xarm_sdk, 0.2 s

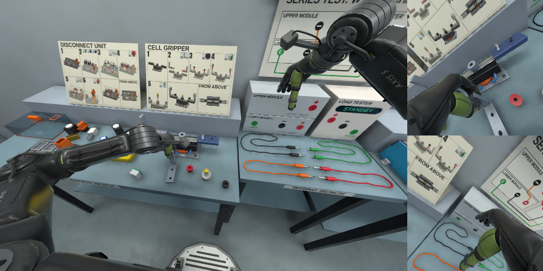R 555 -199 303, 0 0 -100, 100 0 0, 96, tips 15 -12 123, 21 106 124, 4 106 125, -13 107 122, -28 104 102. L 431 198 74, 0 0 -100, -99 -11 0, 7, tips 15 -37 124, 24 -59 125, 6 -59 125, -10 -40 64, -21 -39 58. Base. Camera 104 12 526, 71 10 -70, 15 -99 0
right.set_servo_cartesian([554.6, -199.2, 302.5, -179.9, 0.0, 90.0])
right.set_gripper_position(850)
right.move_thumb(15.0, -11.9, 123.1)
right.move_index(21.1, 105.6, 124.2)
right.move_middle(3.9, 106.2, 125.3)
right.move_ring(-12.5, 106.7, 121.6)
right.move_little(-28.2, 104.3, 102.2)
left.set_servo_cartesian([430.8, 198.2, 74.4, 179.8, 0.1, -83.5])
left.set_gripper_position(59)
left.move_thumb(14.8, -37.2, 124.1)
left.move_index(23.8, -58.9, 125.4)
left.move_middle(6.0, -58.8, 125.3)
left.move_ring(-9.7, -40.1, 63.9)
left.move_little(-21.1, -39.2, 57.7)
base.move(0.0, 0.0, 0.0)

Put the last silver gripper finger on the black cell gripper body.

right.set_servo_cartesian([554.8, -199.2, 302.5, -179.9, 0.1, 90.0])
left.set_servo_cartesian([430.9, 198.2, 75.3, 179.8, 0.1, -83.5])
left.set_gripper_position(0)
left.move_thumb(17.8, -63.2, 112.9)
left.move_index(21.8, -45.9, 120.4)
left.move_middle(5.4, -46.3, 119.6)
left.move_ring(-9.7, -40.1, 60.9)
left.move_little(-19.9, -39.1, 55.7)
